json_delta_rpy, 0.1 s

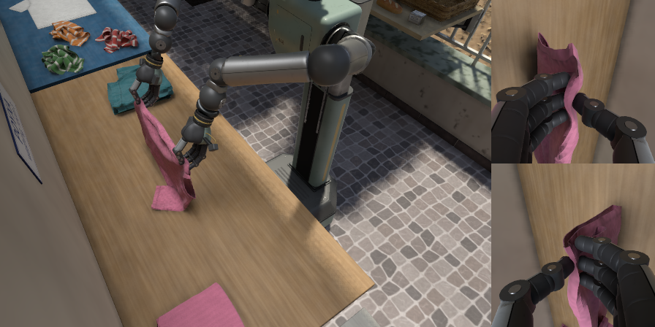R 686 -177 1077, 53 1 -85, -85 0 -53, 0, tips 0 -7 143, 23 11 147, 0 11 145, -23 11 147. L 685 171 1077, 53 0 -85, 85 0 53, 1, tips 0 7 143, 23 -12 147, 0 -11 145, -23 -11 146. Base. Camera 903 858 1898, -35 -53 -77, -83 55 -1

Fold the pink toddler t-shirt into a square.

{"right": {"position": {"x": -10.3, "y": 0.4, "z": -8.9}}, "left": {"position": {"x": -10.9, "y": -0.2, "z": -8.7}}}
